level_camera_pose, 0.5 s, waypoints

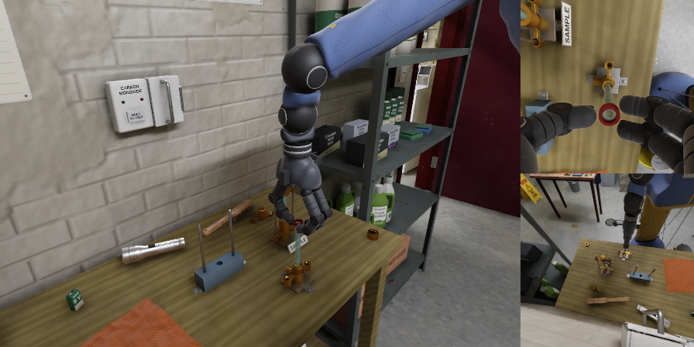R 75 405 636, 1 100 0, 69 -1 -72, 23, tips 0 -23 159, 15 22 160, -15 22 160. Base. Camera 1415, -1 39 92, 100 3 0
R519601409501600500569499428023t500500500i500500500m500500500 B500500500

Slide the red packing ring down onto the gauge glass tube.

R519601409501600500569499428012t500505500i500495500m500494500
